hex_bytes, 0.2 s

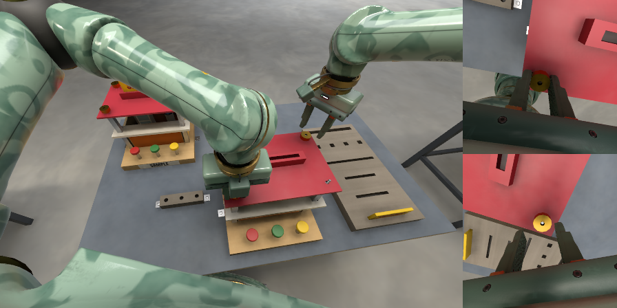R 213 331 333, 0 100 0, -66 0 75, 42. L 8 358 163, 0 100 0, 99 0 12, 25. Base. Camera 584, 0 80 60, 100 0 0

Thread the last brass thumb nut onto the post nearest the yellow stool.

7837947487FB7FE45C9E08008008007FF804D0CE4C800800800
